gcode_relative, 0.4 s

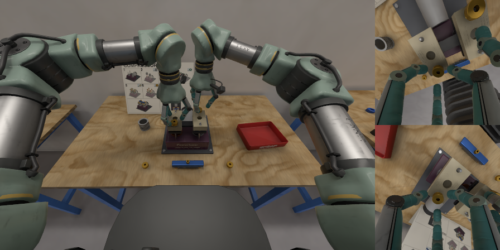R 544 -55 206, 0 0 -100, -10 99 0, 46, tips 0 -31 146, 27 15 146, -27 15 147. L 470 54 205, 0 1 -100, 8 -100 -1, 46, tips 0 31 146, 27 -15 147, -26 -16 147. Base. Head 0 45. Camera 108 1 530, 70 0 -71, 0 -100 0

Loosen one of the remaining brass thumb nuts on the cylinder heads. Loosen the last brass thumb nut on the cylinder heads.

T1 G91 G1 X0.5 Y-0.1 Z-0.3 A0.0 B0.0 C0.0 S45.4
T2 G91 G1 X-0.2 Y0.0 Z0.1 A0.0 B0.0 C0.0 S45.6
